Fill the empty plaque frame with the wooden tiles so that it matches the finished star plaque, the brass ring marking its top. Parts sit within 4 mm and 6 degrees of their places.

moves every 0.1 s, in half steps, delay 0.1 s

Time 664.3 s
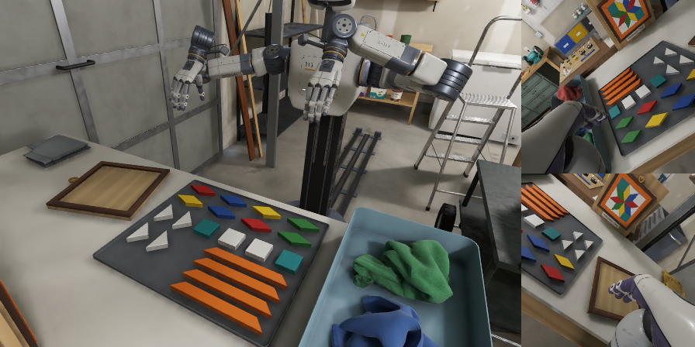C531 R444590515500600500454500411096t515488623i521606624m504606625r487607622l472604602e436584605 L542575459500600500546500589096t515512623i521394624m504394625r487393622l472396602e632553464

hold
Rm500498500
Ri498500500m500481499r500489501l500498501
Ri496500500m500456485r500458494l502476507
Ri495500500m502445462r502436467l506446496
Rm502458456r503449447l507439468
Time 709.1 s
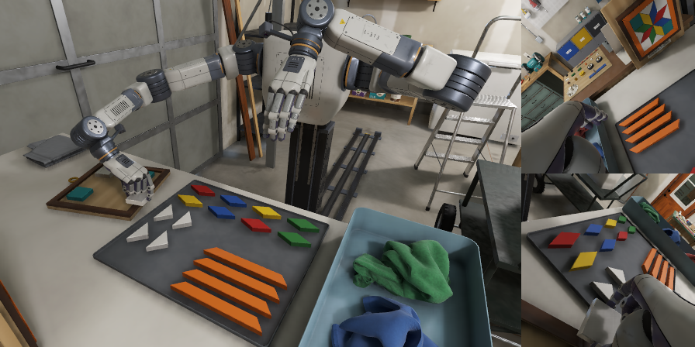C531 R412637440500600500597500477033t515513624i515577625m506545562r490542556l478542551e412577517 L514563403500600500545500589096t515512623i521394624m504394625r487393622l472396602e603541409

R422512535500494500500e501492486
R447514522500496500500
R469510511
R486508505502498501500
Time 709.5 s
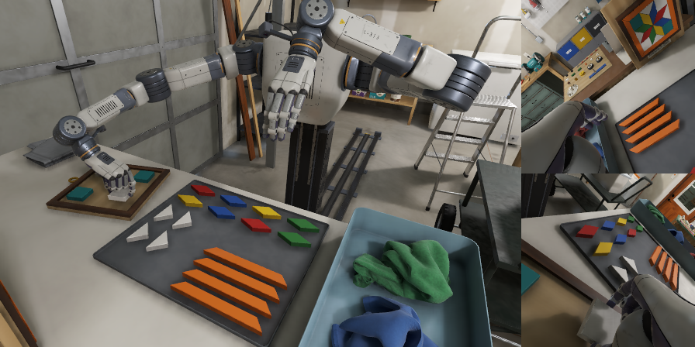C531 R398640446501600499598499481033t515513624i515577625m506545562r490542556l478542551e413576515 L514563403500600500545500589096t515512623i521394624m504394625r487393622l472396602e603541409

R493504502
hold
hold
hold
R500510500
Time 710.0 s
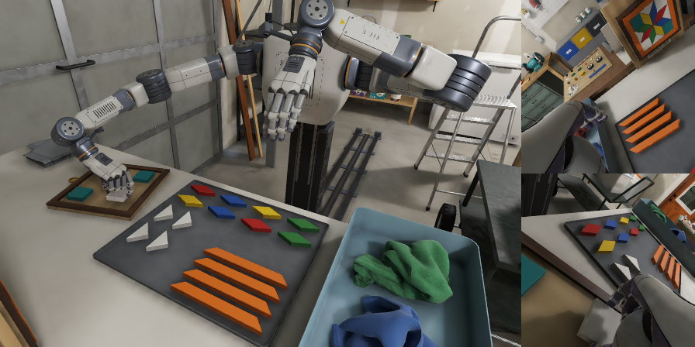C531 R396640447500600500598500481033t515513624i515577625m506545562r490542556l478542551e413576514 L514563403500600500545500589096t515512623i521394624m504394625r487393622l472396602e603541409

R502520501
R502524501
R500520500
R500514497
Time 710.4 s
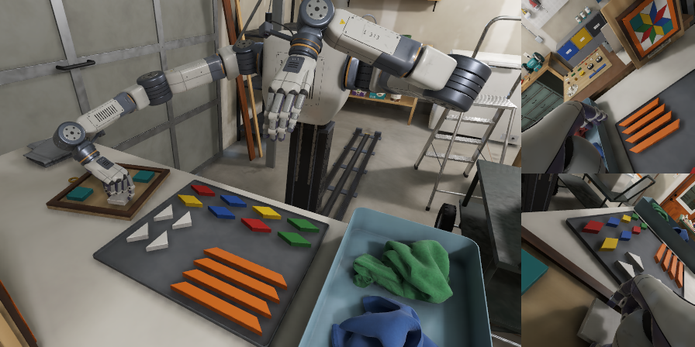C531 R397644447500600500598500481033t515513624i515577625m506545562r490542556l478542551e414578513 L514563403500600500545500589096t515512623i521394624m504394625r487393622l472396602e603541409

R501508498
hold
hold
Rt501511499i501490499r500501500
Rt500504500i500497500
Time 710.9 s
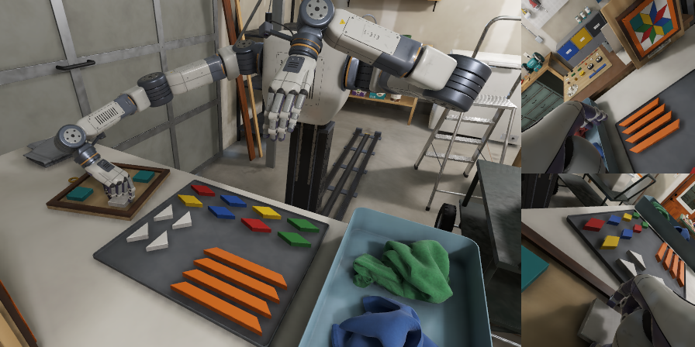C531 R397646447500600500598500481034t515513624i515578625m506545562r490542556l478542551e415579512 L514563403500600500545500589096t515512623i521394624m504394625r487393622l472396602e603541409

Rt500499500i500501500r500499500
Rt500497500i500503500r500499500
Rt500495500i500505500
Rt500495500i500506500m500499505r500500503l500498504
Rt500498500m500498507r500499504l500499503
Rm500499508r500499508l501498506
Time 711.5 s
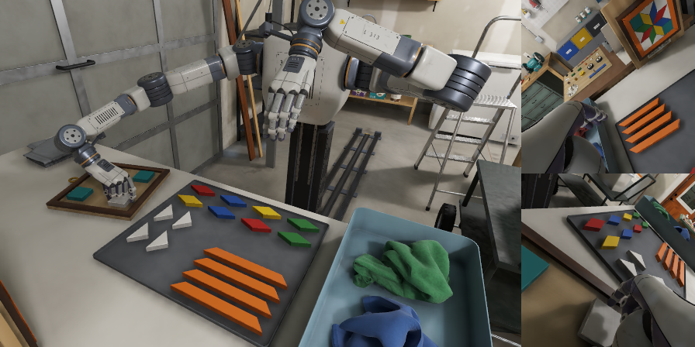C531 R397646447500600500598500481042t515507625i515584625m506544565r490541558l478541553e415579512 L514563403500600500545500589096t515512623i521394624m504394625r487393622l472396602e603541409

Rt500501500m500500506l500499503
R500492500t500501500m500500505l500500503
R500482500r500500502l500500502
R506468499
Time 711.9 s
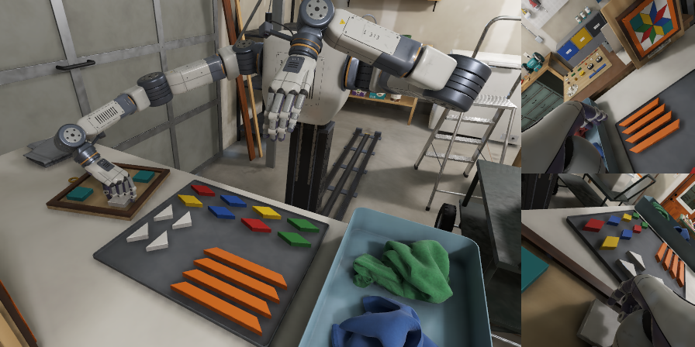C531 R397645447500600500598500481041t515508625i515585625m506543573r490540565l478540557e414579512 L514563403500600500545500589096t515512623i521394624m504394625r487393622l472396602e603541409

R515460497
R526462495l500500501
R534472496r500500501
R525486497
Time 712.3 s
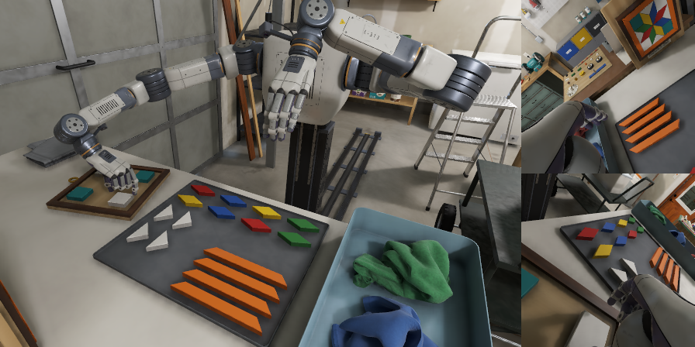C531 R401637446500600500598500481041t515508625i515585625m506543574r490540565l478540559e412576516 L514563403500600500545500589096t515512623i521394624m504394625r487393622l472396602e603541409

Rl501499501
R500500500
hold
hold
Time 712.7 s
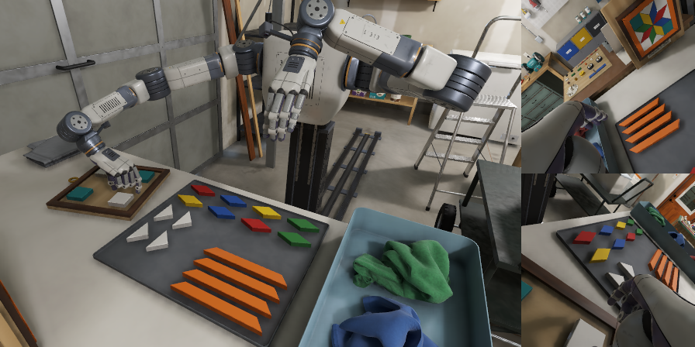C531 R403636446500600500598500481041t515508625i515585625m506543574r490540566l479539560e412576518 L514563403500600500545500589096t515512623i521394624m504394625r487393622l472396602e603541409

Rt500498500i500503500
Rt500492501i500510501
Rt500485500i500516500
Rt501483498i501516498
Rt501487498
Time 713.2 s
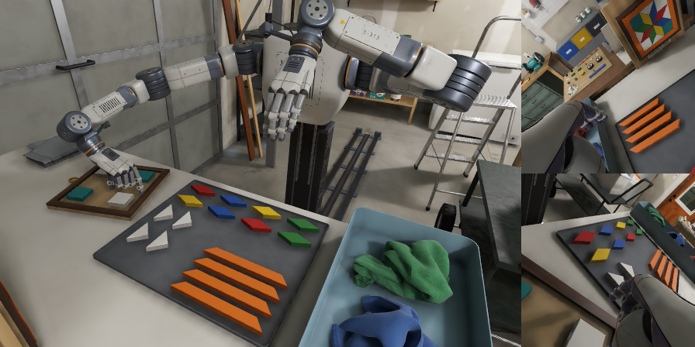C531 R403636446500600500598500481059t515497625i514599626m506543574r490540566l479539560e412576518 L514563403500600500545500589096t515512623i521394624m504394625r487393622l472396602e603541409

Rt500493498
hold
hold
hold
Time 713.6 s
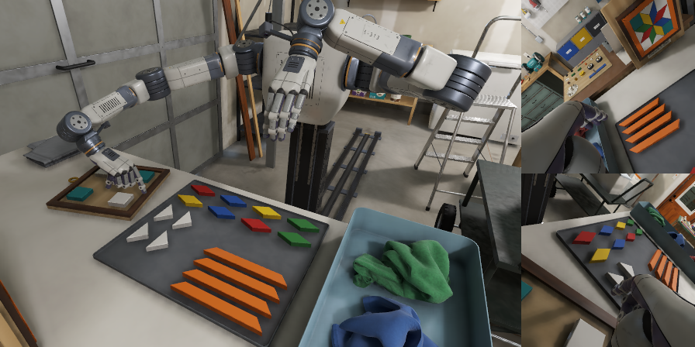C531 R403636446500600500598500481072t515487623i515605624m506543574r490540566l479539560e412576518 L514563403500600500545500589096t515512623i521394624m504394625r487393622l472396602e603541409

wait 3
R511500499500498500500t500505502i499496501
R526502495500496500500t500516502i499483499
R547502491500492500500i500483497
R568502487500488500500i500486493e499498502
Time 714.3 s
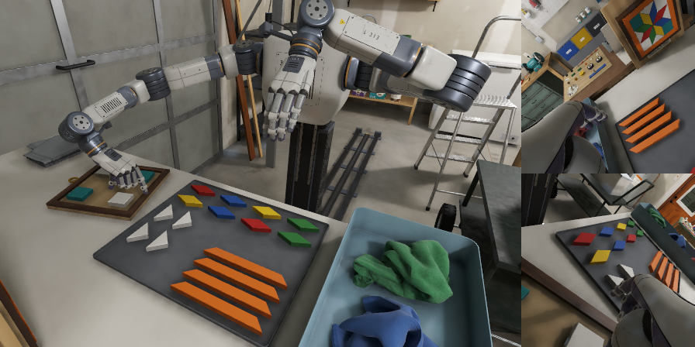C531 R405636445500600500598500483063t515493624i515599625m506543574r490540566l479539560e412576518 L514563403500600500545500589096t515512623i521394624m504394625r487393622l472396602e603541409

R588502485500484500500i501488484
R599502483500480500500i500495491
R606504484500480500500t500499497i500497492
R608504482500480500500t500504493i500499496
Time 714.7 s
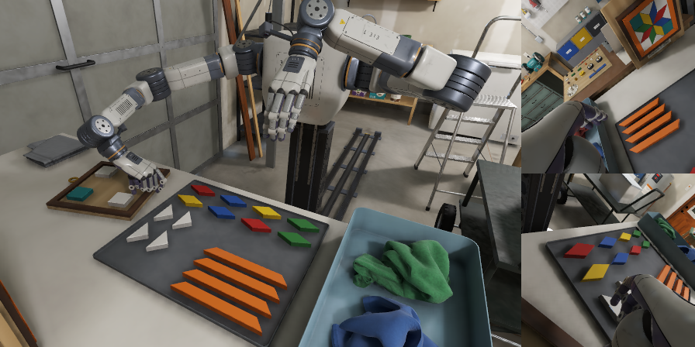C531 R423637442500600500600500494042t515504625i515579611m506543574r490540566l479539560e412577518 L514563403500600500545500589096t515512623i521394624m504394625r487393622l472396602e603541409

R605504483500480500500t501510486i501498497e513506470
R605504483500480497500t501511489i500499500e515504464
R603502484500480497500t500505500i501496499m500500499r500500498l500501499
R603502484500480500500t499498501i500500499m500500501r499500500l500501500
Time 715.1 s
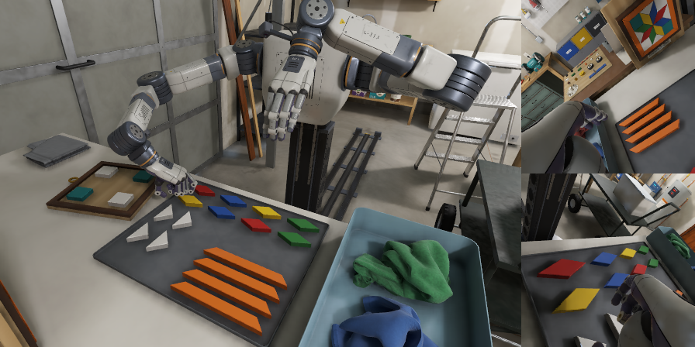C531 R445637438500600500600500509032t516514614i516578608m506543574r490540566l479539560e415578512 L514563403500600500545500589096t515512623i521394624m504394625r487393622l472396602e603541409

R606504484500480500500t500501494i500501500
R606504481500482500500t499502495i500499500m500501500r499500500
R603504481500482500500t500500495i500501500m500501500r501500500l500499500e537508445
R605504483500480500500t499499500i500499499e543506442
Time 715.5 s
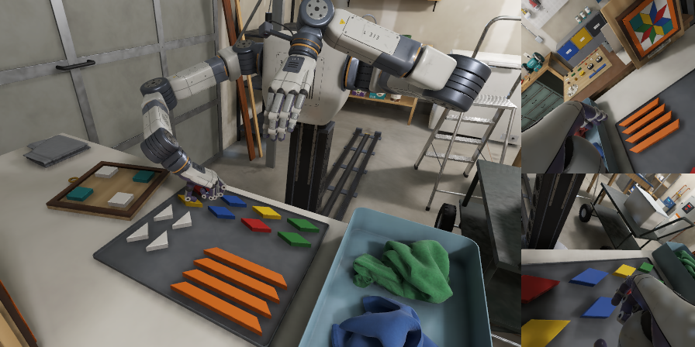C531 R468638435499600500597501523030t516515611i516578608m506543574r490540566l479540560e421582501 L514563403500600500545500589096t515512623i521394624m504394625r487393622l472396602e603541409

R605502483498480499500t501500497i500501500e547506440
R605504483500480497500m500499500e553510442
R605504483500480500500t501501497r499500500e559508440
R606504484500480500500e567508440
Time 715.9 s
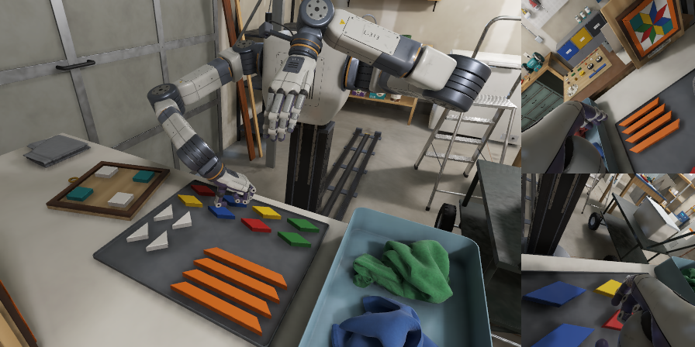C531 R490639431500600500593500537030t516515608i516577607m506544574r491540566l479539559e431583489 L514563403500600500545500589096t515512623i521394624m504394625r487393622l472396602e603541409

R603502484500480500500e571506444
R603504484500480500500e577504446
R605508483500480500500e583502448
R602510483498482499500
